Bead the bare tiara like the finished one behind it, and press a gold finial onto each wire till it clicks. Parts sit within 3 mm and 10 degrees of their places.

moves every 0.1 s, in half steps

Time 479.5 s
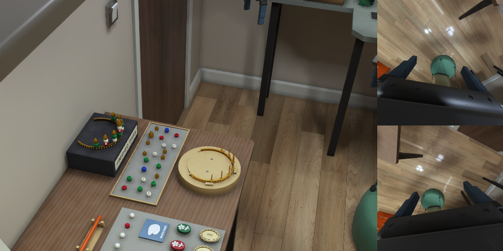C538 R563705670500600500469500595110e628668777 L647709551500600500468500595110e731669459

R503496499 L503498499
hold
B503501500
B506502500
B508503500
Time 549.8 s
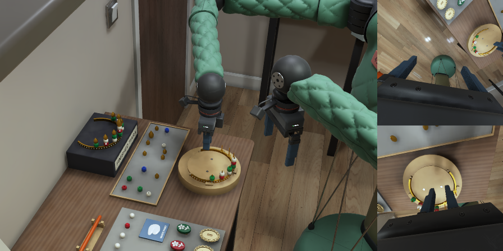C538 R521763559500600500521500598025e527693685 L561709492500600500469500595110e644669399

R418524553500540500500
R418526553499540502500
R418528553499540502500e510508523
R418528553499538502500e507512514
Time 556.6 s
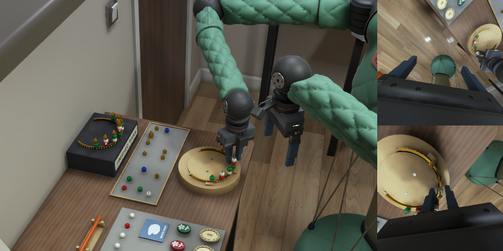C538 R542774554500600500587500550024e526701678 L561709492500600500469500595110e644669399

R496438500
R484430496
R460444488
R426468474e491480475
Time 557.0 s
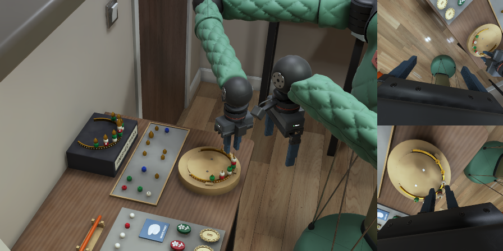C538 R538761553500600500587500550024e525696678 L561709492500600500469500595110e644669399

R403490467
R393504465
R395514466
R395518466
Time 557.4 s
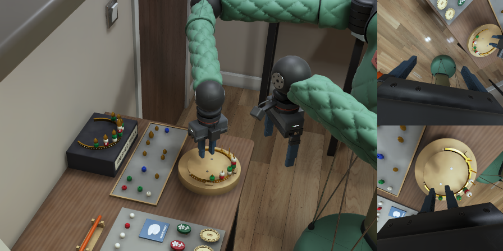C538 R518762545501600500587499550024e523694671 L561709492500600500469500595110e644669399

R398520465
R398524465
R398526465e491512438
R400528466
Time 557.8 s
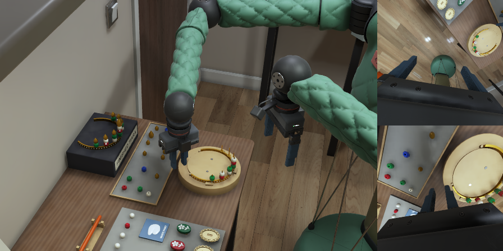C538 R496767538501600500587499550024e522697661 L561709492500600500469500595110e644669399

R397530467
R401532468
R411528470
R430524476
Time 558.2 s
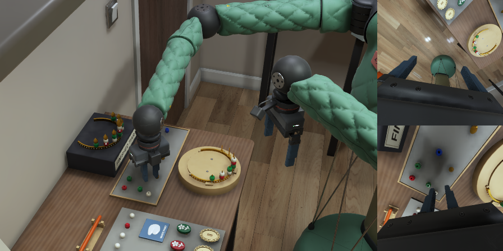C538 R476774531501600500587499550024e520699648 L561709492500600500469500595110e644669399

R456516486
R482506497
hold
hold
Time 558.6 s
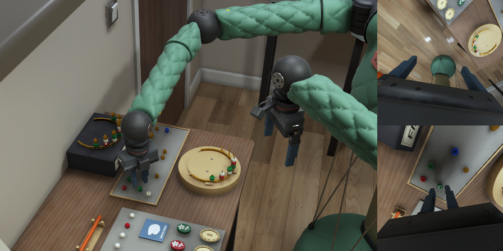C538 R470776529501600500587499550024e520701644 L561709492500600500469500595110e644669399

hold
hold
R500512500
R500526500
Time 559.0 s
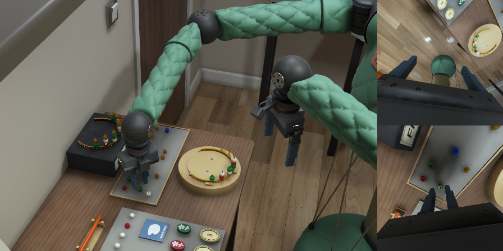C538 R470777528500600500587500550024e520701644 L561709492500600500469500595110e644669399

R502536501
R502530501
R503520503
hold
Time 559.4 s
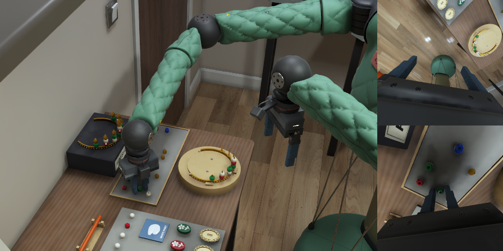C538 R470784528500600500587500550024e521704643 L561709492500600500469500595110e644669399

hold
R501496503499500502494
hold
R501498503500500500500
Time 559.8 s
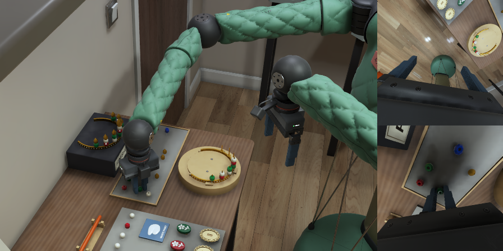C538 R470783528500600500587500550018e521704643 L561709492500600500469500595110e644669399

R501498503500500500494
hold
R502496501500500500494
hold
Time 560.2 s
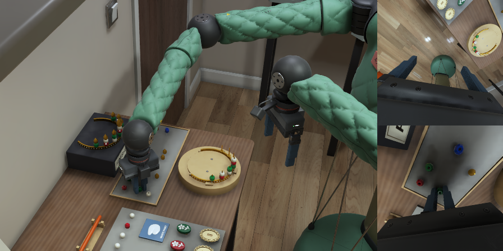C538 R470783528500600500587500550015e521704643 L561709492500600500469500595110e644669399

hold
R505496504
R520482510500502500500
R541468517500506500500
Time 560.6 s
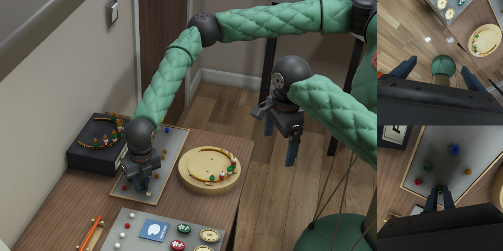C538 R472782529500600500587500549015e521704644 L561709492500600500469500595110e644669399

R566454525500510500500
R586450533500512500500
R597448537498512499500
R600452536499512497500
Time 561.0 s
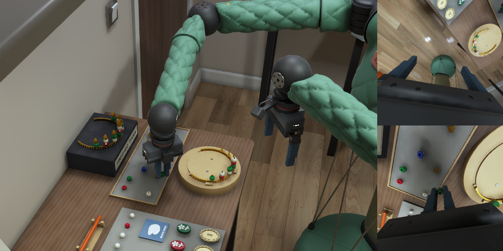C538 R489772535499600499591501542015e521700656 L561709492500600500469500595110e644669399

R600458536501514498500
R602460537501514498500e505484541
R602462537501514498500
R605464539501514498500
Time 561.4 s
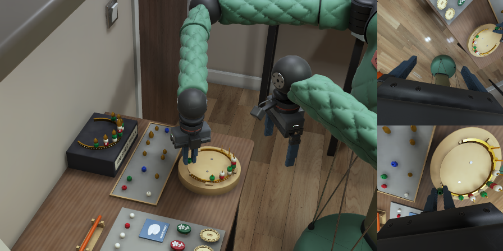C538 R510764542499600500595501532015e522696667 L561709492500600500469500595110e644669399

R605470539501514498500
R605474539501514498500
R605480539501516498500
R603488538501514498500
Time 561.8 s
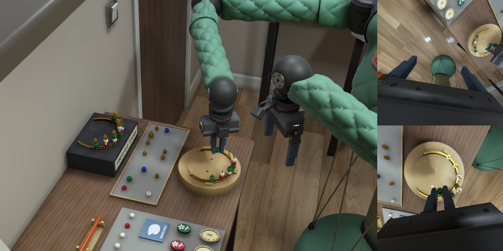C538 R529760549500600500597500523015e524695675 L561709492500600500469500595110e644669399

R587498531500512500500e505508519
R562506523500508500500e503508508
R536506512e501508503
R515502506501502498500
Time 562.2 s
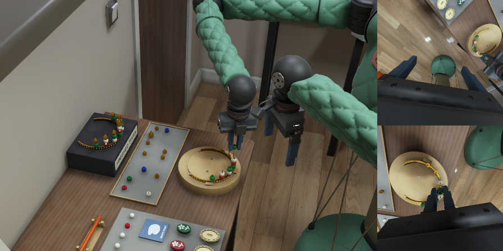C538 R542761554500600500598500518015e525696678 L561709492500600500469500595110e644669399

hold
hold
R501506503
R501516503
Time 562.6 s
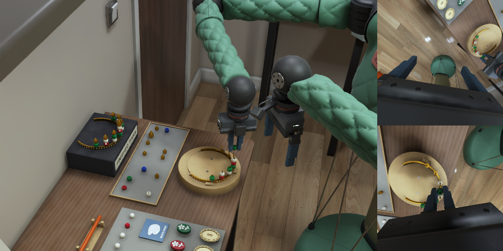C538 R542762554500600501599500517015e525696678 L561709492500600500469500595110e644669399

R501520503
R501520503
R501524503
R501528503
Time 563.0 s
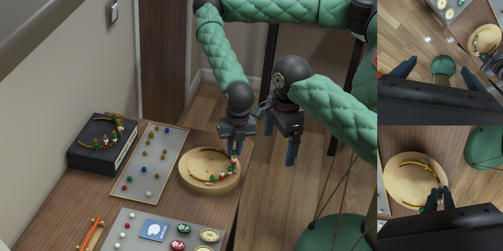C538 R542768554500600501599500517015e526699678 L561709492500600500469500595110e644669399

R502524501
R502516501
hold
hold
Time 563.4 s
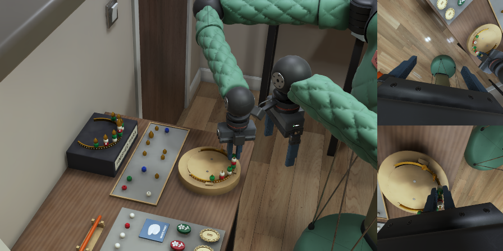C538 R542771554500600501599500517015e526701678 L561709492500600500469500595110e644669399

hold
R501498503498500499510
R501498503498500499509
hold
hold
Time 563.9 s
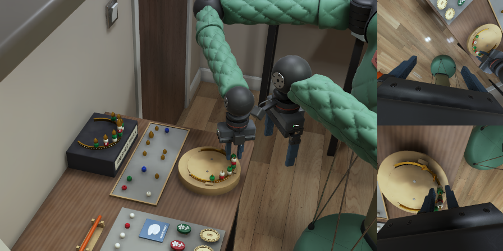C538 R542771554501600500599500517024e526701678 L561709492500600500469500595110e644669399

R501482503
R501456503
R484444498499498502500
R453456487500492500500e493472486
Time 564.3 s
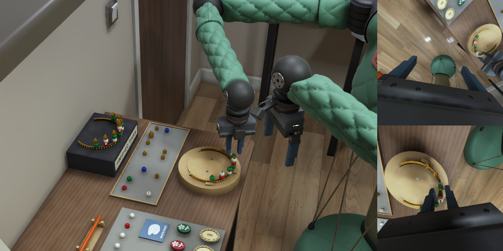C538 R541764554500600500598500517024e526698678 L561709492500600500469500595110e644669399

R420478478500488500500
R401498473500486500500
R389510470500484500500
R385514470499482502500
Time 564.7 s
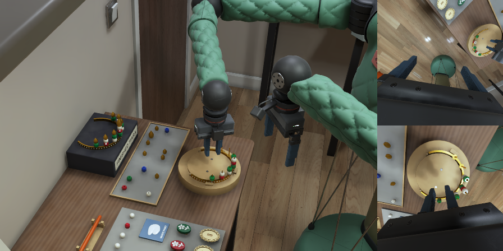C538 R522763548501600500596499527024e524696674 L561709492500600500469500595110e644669399

R390516473499482502500
R391516471499484502500
R391518471499484502500e489508442
R391520471499484502500e490508440
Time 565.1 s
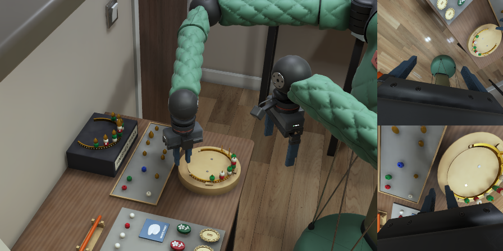C538 R499767542501600500592499538024e522697665 L561709492500600500469500595110e644669399

R387522471499482502500e490512429
R389522470499482502500
R391520471499484502500
R393522471499484502500
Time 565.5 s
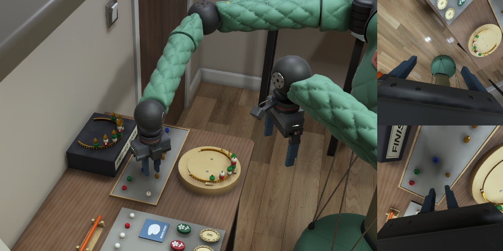C538 R476772535501600500587499549024e521698653 L561709492500600500469500595110e644668399

R400520475499484502500
R418516479499488502500
R447508487499492502500
R476500495
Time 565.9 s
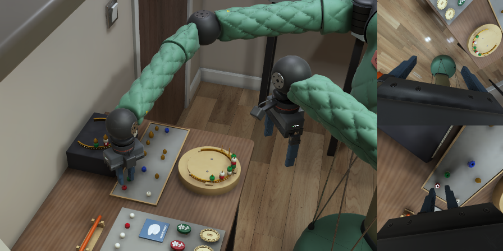C538 R459776530501600500582499557024e520700640 L561709492500600500469500595110e644668399

hold
R501496503
hold
R502506501
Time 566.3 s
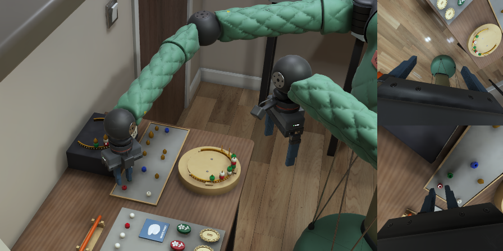C538 R458776530500600500582500557024e520700640 L561708492500600500469500595110e644668399

R502520501
R502530501
R502534501
R503526503
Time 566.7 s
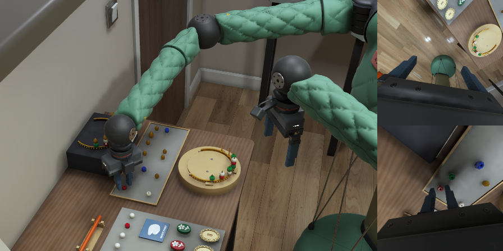C538 R458781530500600500582500557024e521703639 L561709492500600500469500595110e644668399

hold
hold
R501496503
R501498503500500500494
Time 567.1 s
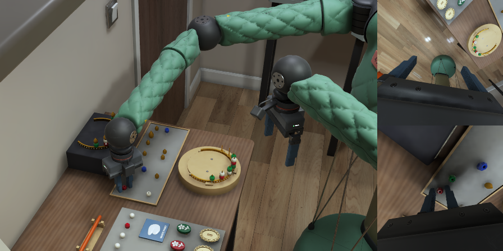C538 R458783530500600500582500557024e521704639 L561709492500600500469500595110e644668399

hold
R502496501
hold
R501496503499500502494
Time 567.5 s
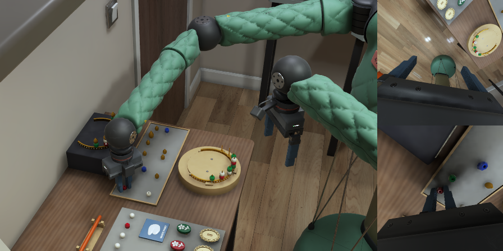C538 R458783530500600500582500557015e521704638 L561709492500600500469500595110e644668399

hold
R501496503500500500495
hold
R504486502500500500495
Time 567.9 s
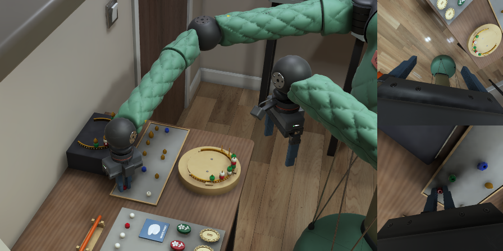C538 R458783530500600500582500557015e521704638 L561709492500600500469500595110e644668399

R505464504500500500504
R525448512500498500500
R561446525500494500500
R593452538500492500500
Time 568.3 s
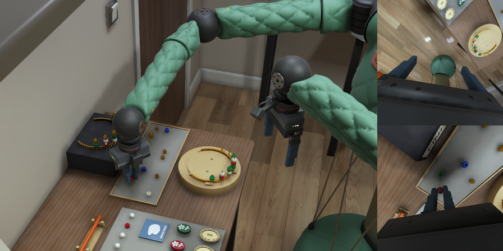C538 R466774533499600500581500559015e520700645 L561709492500600500469500595110e644668399

R602458541498492499500
R604464542499490497500
R606468541501490498500
R608470542501490498500e507490552
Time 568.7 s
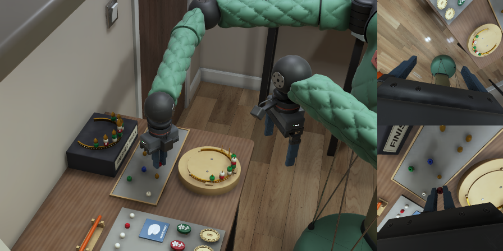C538 R484768540499600500577501564015e522696661 L561709492500600500469500595110e644668399

R606472541501490498500e507486551
R607472544501490498500
R608476542501490498500
R610480543501490498500
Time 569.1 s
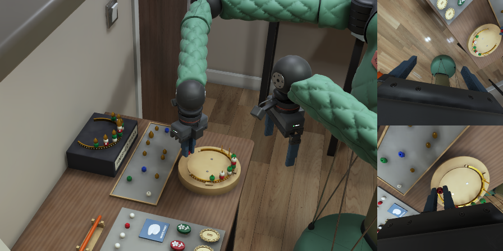C538 R509762549499600500572501570015e524693673 L561709492500600500469500595110e644669399

R607484544501490498500
R609490545501490498500
R610496543501490498500e511506537
R599502538501492498500e508502527
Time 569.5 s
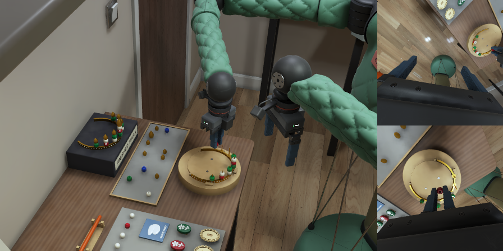C538 R531761558499600500567500575015e526693683 L561709492500600500469500595110e644669399

R580508531501494498500
R552508521501496498500
hold
hold
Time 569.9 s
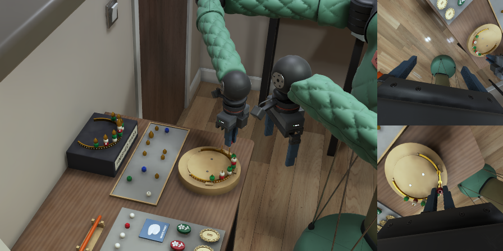C538 R539762561500600501565499576015e528693686 L561709492500600500469500595110e644669399

R502498501
hold
hold
R503508503
R503518503
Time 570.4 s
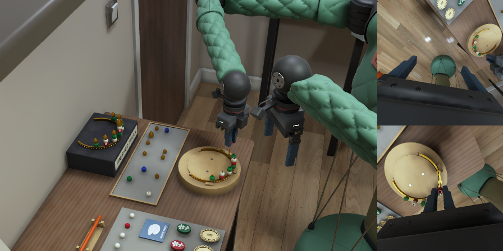C538 R540762561500600501565499576015e528694686 L561709492500600500469500595110e644669399

R503522503
R502520501
R502522501
R501524503
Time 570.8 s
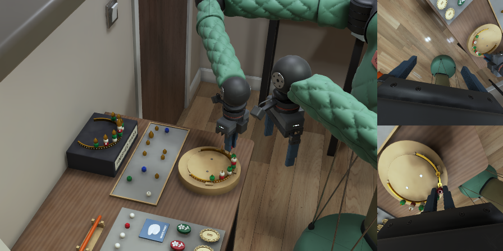C538 R540768561500600501565499576015e528697685 L561709492500600500469500595110e644669399

R501528503
R501526503
R502520501
R502510501
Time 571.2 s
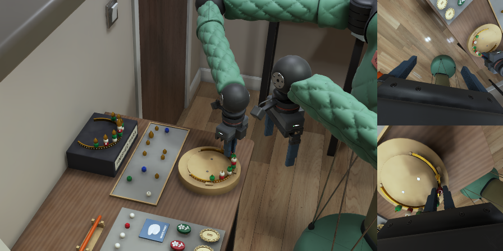C538 R540774561500600501565499576015e528700685 L561709492500600500469500595110e644669399

hold
R503500503
hold
R501498503
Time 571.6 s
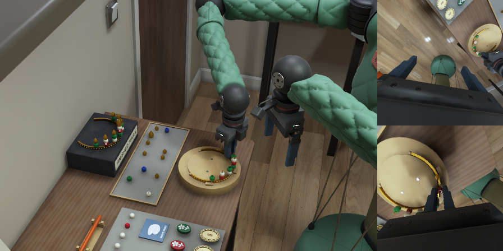C538 R540774561500600500565499576015e528700685 L561709492500600500469500595110e644669399

R501498503500498500510
hold
hold
hold
R502494501
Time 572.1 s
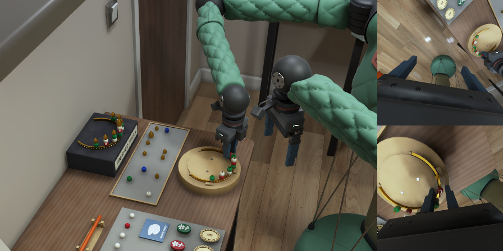C538 R540774561500600501564499577025e528700685 L561709492500600500469500595110e644669399

R502474501
R500452500
R489438495497498501500
R474440485497496501500
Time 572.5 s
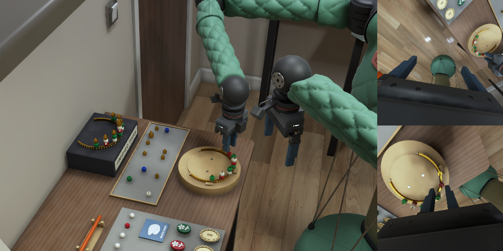C538 R538765560500600500563500577025e528697686 L561709492500600500469500595110e644669399

R447464470500490500500e487478469
R423486456500484500500
R411504449500482500500
R410510446500482500500
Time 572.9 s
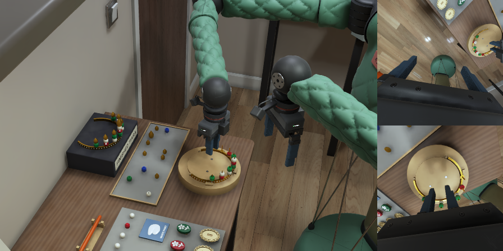C538 R523763551501600500555500584025e525693678 L561709492500600500469500595110e644669399

R412514447500482500500
R411516449499482502500
R413518449499482502500e487510432
R413518449499482502500e488512428
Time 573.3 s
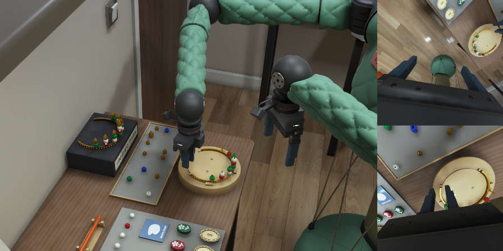C538 R504767540501600500544499590025e522695666 L561709492500600500469500595110e644669399

R413520449499482502500e490514425
R415524450499484502500
R416526451499484502500
R419526454499484502500
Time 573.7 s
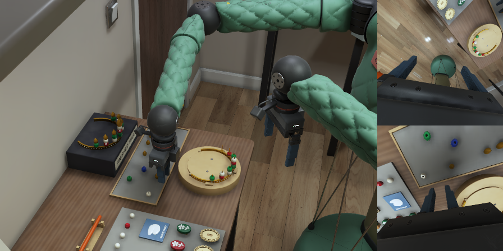C538 R486773529501600500532499595025e520697651 L561709492500600500469500595110e644669399

R433522462499486502500
R451516471499490502500
R474510485
R491502496
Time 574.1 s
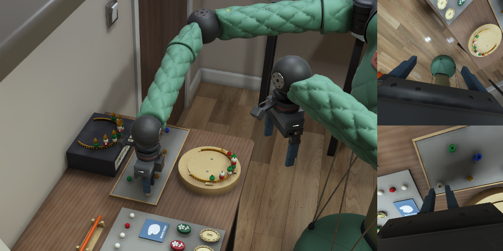C538 R477776524501600500527499596025e520699642 L561709492500600500469500595110e644669399

hold
hold
R501512503
R502528501
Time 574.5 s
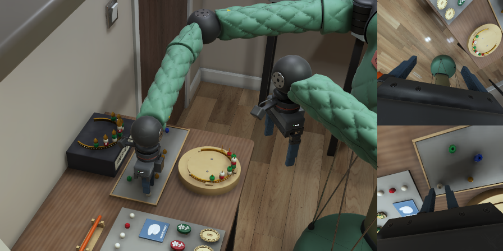C538 R477778524500600500527500596025e520700641 L561709492500600500469500595110e644669399

R502536501
R501530503
R501516503
hold
